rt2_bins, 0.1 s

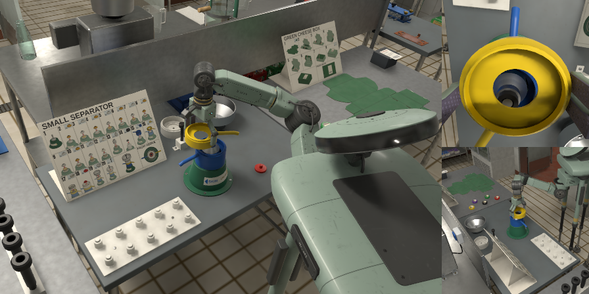R 661 237 235, 0 0 -100, 89 47 0, 114. Base. Camera -403 522 1130, 72 -25 -65, -26 -96 8

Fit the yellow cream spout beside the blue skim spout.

0 129 120 127 128 128 149 26 128 128 128
